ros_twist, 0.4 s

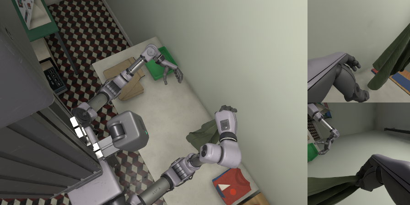R 613 -79 711, 74 25 -62, 3 91 40, 0, tips 11 43 124, 21 50 126, 5 54 127, -11 47 121, -28 48 109. L 607 273 400, -27 -78 -57, -93 36 -5, 68, tips 15 -6 124, 24 -88 126, 5 -88 125, -14 -88 121, -36 -87 110. Base. Camera 130 -190 1641, 23 30 -93, 87 -49 6

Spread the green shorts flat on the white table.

right_twist: {linear: {x: 0.000, y: 0.000, z: 0.000}, angular: {x: 0.00, y: 0.00, z: 0.00}}
right_gripper: {position: 0.000}
right_thumb: {thumb_x: 0.000, thumb_y: 0.000, thumb_z: 0.000}
right_index: {index_x: 0.000, index_y: 0.000, index_z: 0.000}
right_middle: {middle_x: 0.000, middle_y: 0.000, middle_z: 0.000}
right_ring: {ring_x: 0.000, ring_y: 0.000, ring_z: 0.000}
right_little: {little_x: 0.000, little_y: 0.000, little_z: 0.000}
left_twist: {linear: {x: 0.000, y: 0.000, z: 0.000}, angular: {x: 0.00, y: 0.00, z: 0.00}}
left_gripper: {position: 0.067}
left_thumb: {thumb_x: 0.000, thumb_y: 0.000, thumb_z: 0.000}
left_index: {index_x: 0.000, index_y: 0.000, index_z: 0.000}
left_middle: {middle_x: 0.000, middle_y: 0.000, middle_z: 0.000}
left_ring: {ring_x: 0.000, ring_y: 0.000, ring_z: 0.000}
left_little: {little_x: 0.000, little_y: 0.000, little_z: 0.000}
cmd_vel: {linear: {x: 0.000, y: 0.000}, angular: {z: 0.000}}
